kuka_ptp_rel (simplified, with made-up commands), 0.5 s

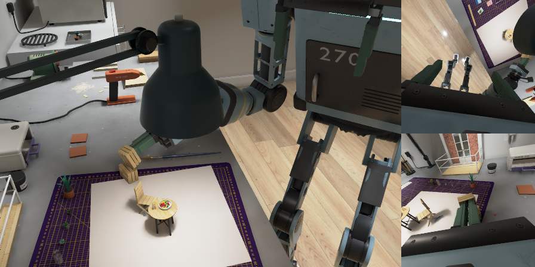R joints 6 1 21 127 -1 -39 9, 442 -433 76, 87 -36 -34, -38 -92 0, 5. L joints 129 5 -71 86 -77 111 -94, 431 -29 396, 0 0 -100, 0 -100 0, 110. Torso joints 418. Camera 955 86 593, -71 -44 -55, -52 85 -1

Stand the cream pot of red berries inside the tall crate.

R: PTP_REL {A1 1.18, A2 0.53, A3 0.02, A4 -0.75, A5 0.08, A6 -0.53, A7 0.01}
R: GRIP(7.4)
